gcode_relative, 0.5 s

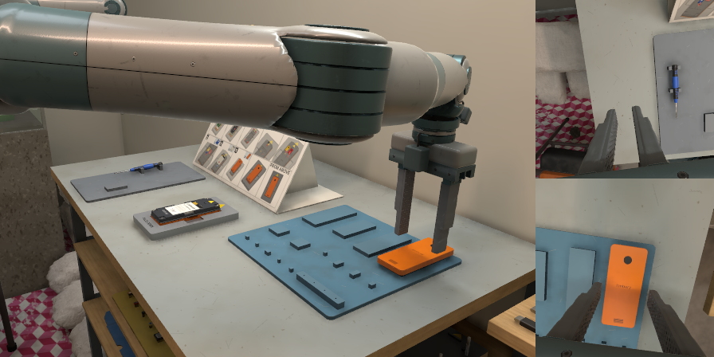R 559 -680 56, -1 1 -100, -45 -89 -1, 67. L 733 171 158, 0 -1 -100, -41 -91 1, 23. Base. Camera -183 -811 402, 82 47 -33, 50 -87 0

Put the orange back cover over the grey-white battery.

T1 G91 G1 X0.0 Y0.4 Z-0.7
